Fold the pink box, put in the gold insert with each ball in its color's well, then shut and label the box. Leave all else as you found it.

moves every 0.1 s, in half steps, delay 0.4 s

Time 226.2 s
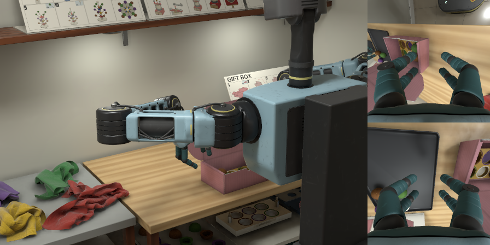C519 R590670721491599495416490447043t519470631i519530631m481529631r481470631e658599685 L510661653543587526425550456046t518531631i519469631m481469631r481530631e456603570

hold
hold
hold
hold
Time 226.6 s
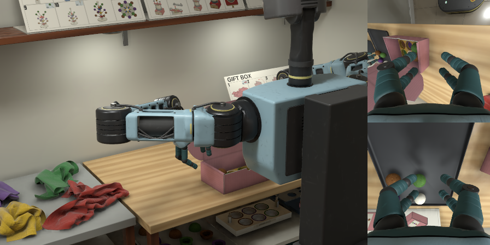C519 R597675745498600498415497447043t519470631i519530631m481529631r481470631e647600690 L510662654543587526425550456046t518531631i519469631m481469631r481530631e456603570

hold
R500526500
R502552500500502498500
R502564498
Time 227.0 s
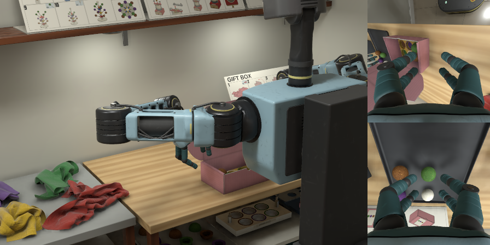C519 R599677751499600500415499447043t519470631i519530631m481529631r481470631e643601691 L510662654543587526425550456046t518531631i519469631m481469631r481530631e456603570

R502560498
R502552498502500500500
R501546496
R501530496
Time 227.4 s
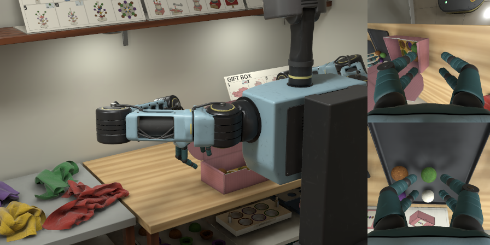C519 R599680752500600500415500447043t519470631i519530631m481529631r481470631e642603691 L510661653543587526425550456046t518531631i519469631m481469631r481530631e456603570

hold
R502504498
Rt500506500i500494500m500494500r500506500
Rt500512500i500488500m500488500r500512500
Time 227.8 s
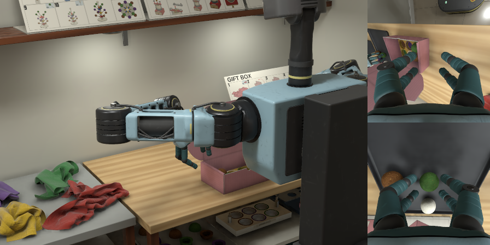C519 R599690752500600500415500447043t519470631i519530631m481529631r481470631e640607692 L510662654543587526425550456046t518531631i519469631m481469631r481530631e456603570

Rt500512500i500488500m500488500r500512500
Rt500502499i500497499m500497499r500503499
Rt500504498i500493497m500493497r500507497
Rt500506497i500490496m500490496r500510496
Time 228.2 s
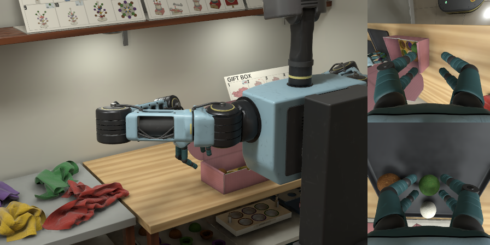C519 R600692752500600501415501447041t519472631i519529631m481528631r481471631e639608692 L510661654543587526425550456046t518531631i519469631m481469631r481530631e456603570

R500498498t500506498r500509497
Ri500492498r500508498
hold
hold
Ri500492498
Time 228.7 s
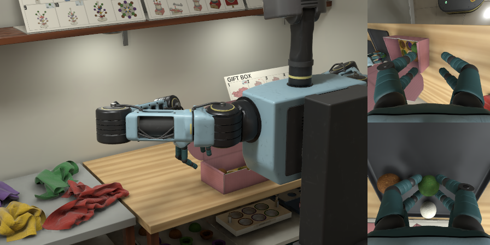C519 R600692752500600501415501447023t519481630i519520630m481519630r481481630e639608692 L510662654543587526425550456046t518531631i519469631m481469631r481530631e456603570

hold
R499496496
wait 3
R502460498
R501420496
R499386494
R496378486t499506499i500491497m500491497r500509497
R490386463502500498500i500490497m500490497r500510497
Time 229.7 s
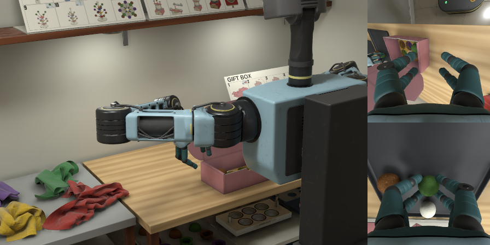C519 R599692751500600501415501447022t519481630i519520630m481519630r481481630e639608692 L510662654543587526425550456046t518531631i519469631m481469631r481530631e456603570

R482404438503500493500
R473438405505500491500
R468468385507500491500e540472482
R462494372509500491500
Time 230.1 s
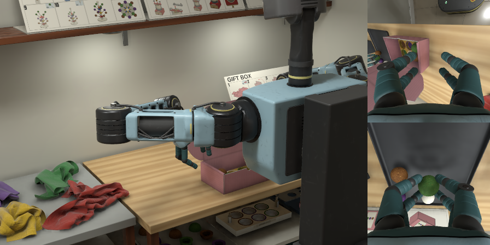C519 R599677751500600501415501447022t519481630i519520630m481519630r481481630e644602691 L510661654543587526425550456046t518531631i519469631m481469631r481530631e456603570

R458506369508500489500
R446512373508500489500
R434514383506500489500
R418514399507500491500
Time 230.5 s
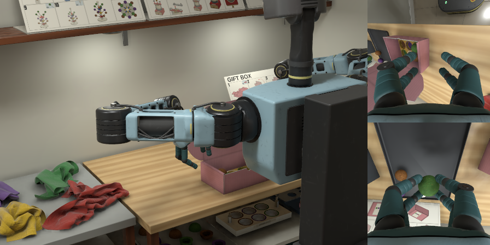C519 R596665739504600504415506448022t519481630i519519630m481519630r481481630e651596688 L510662654543587526425550456046t518531631i519469631m481469631r481530631e456603570

R406512415507500491500
R394510431507500493500e391486527
R388508442507500493500e380490522
R385506451505500493500e371490514
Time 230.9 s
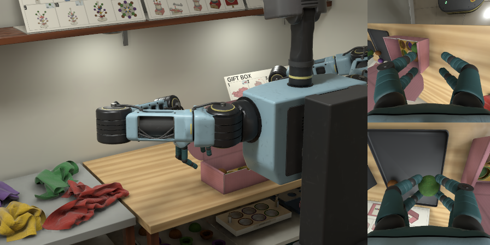C519 R588667719510599510416514448022t519481630i519519630m481519630r481481630e652594687 L510661653543587526425550456046t518531631i519469631m481469631r481530631e456603570

R384506453505500493500
R384506455505500495500
R390506456507500495500
R420504468
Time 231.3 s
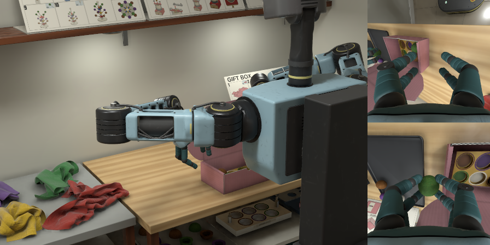C519 R572669707515598515416521449022t519481630i519519630m481519630r481481630e637592691 L510661654543587526425550456046t518531631i519469631m481469631r481530631e456603570

hold
hold
hold
hold
